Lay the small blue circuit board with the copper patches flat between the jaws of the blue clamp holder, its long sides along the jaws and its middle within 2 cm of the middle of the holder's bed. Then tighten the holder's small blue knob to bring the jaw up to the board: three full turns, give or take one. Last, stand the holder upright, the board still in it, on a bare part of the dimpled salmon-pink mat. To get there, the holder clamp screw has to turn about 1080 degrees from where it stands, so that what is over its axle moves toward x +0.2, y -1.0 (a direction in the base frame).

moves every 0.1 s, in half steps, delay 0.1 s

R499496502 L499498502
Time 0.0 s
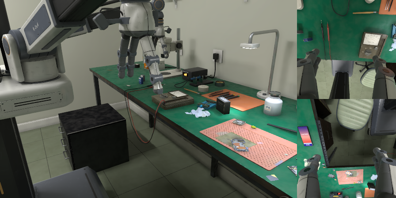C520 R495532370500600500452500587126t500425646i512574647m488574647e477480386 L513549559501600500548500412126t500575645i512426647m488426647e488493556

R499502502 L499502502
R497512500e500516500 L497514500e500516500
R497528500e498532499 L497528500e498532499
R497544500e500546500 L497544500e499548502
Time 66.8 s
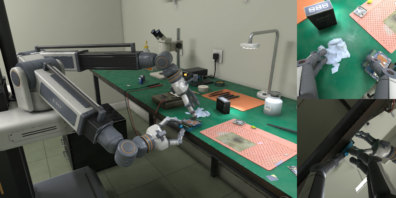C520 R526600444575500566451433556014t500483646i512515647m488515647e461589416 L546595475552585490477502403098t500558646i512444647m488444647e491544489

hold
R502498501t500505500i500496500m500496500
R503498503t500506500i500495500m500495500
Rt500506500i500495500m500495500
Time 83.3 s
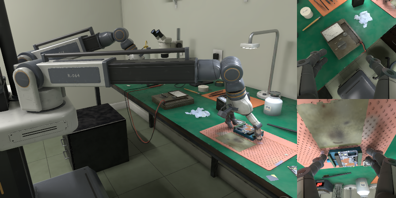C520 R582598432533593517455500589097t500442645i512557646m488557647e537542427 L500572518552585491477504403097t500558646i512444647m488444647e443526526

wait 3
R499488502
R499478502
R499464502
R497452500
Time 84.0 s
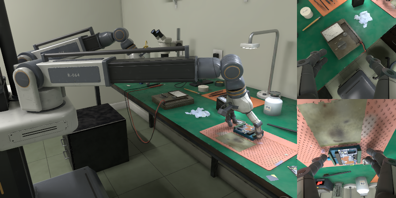C520 R582595432533593517455500589097t500442645i512557646m488557647e537540427 L500572518552585491477504403097t500558646i512444647m488444647e443526526

R489440501
R479432503
R464424506
R450420507
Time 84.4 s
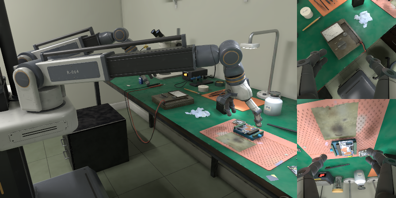C520 R579584433533593517455500589097t500442645i512557646m488557647e535532428 L500572518552585491477504403097t500558646i512444647m488444647e443526526

R447428507
R457442508
R475464505
R487484502
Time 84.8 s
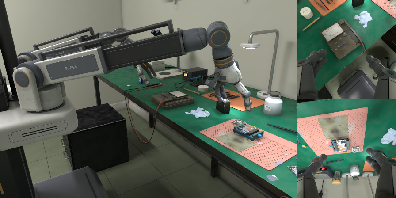C520 R570571434534593517455500589097t500442645i512557646m488557647e526521429 L500572518552585491477504403097t500558646i512444647m488444647e443526526

hold
hold
hold
hold
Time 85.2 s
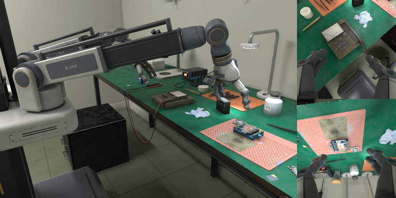C520 R570570434533593517455500589097t500442645i512557646m488557647e525519429 L500572518552585491477504403097t500558646i512444647m488444647e443526526

hold
hold
hold
hold
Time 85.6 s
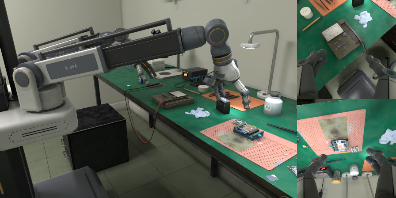C520 R570570434533593517455500589097t500442645i512557646m488557647e525519429 L500572518552585491477504403097t500558646i512444647m488444647e443526526

done
